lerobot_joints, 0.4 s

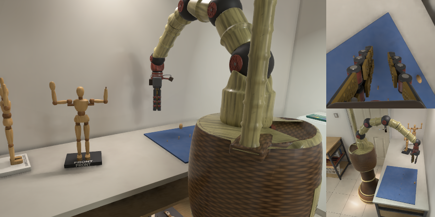R joints 33 41 27 60 0 52 -66, 637 -391 1008, -2 0 -100, 55 -84 -1, 26. Torso joints 373. Base. Camera -144 776 1341, 52 -82 -24, -84 -54 3
{"j1.pos": 32.8, "j2.pos": 41.2, "j3.pos": 27.3, "j4.pos": 60.0, "j5.pos": -0.4, "j6.pos": 52.0, "j7.pos": -65.9, "grip.pos": 20, "t1.pos": 373.1, "forward.pos": 0.0, "left.pos": 0.0, "turn_left.pos": 0.0}

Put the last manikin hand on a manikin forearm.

{"j1.pos": 39.9, "j2.pos": 49.8, "j3.pos": 25.0, "j4.pos": 53.0, "j5.pos": 0.0, "j6.pos": 52.2, "j7.pos": -71.0, "grip.pos": 20, "t1.pos": 373.1, "forward.pos": -0.1, "left.pos": -0.2, "turn_left.pos": 0.0}
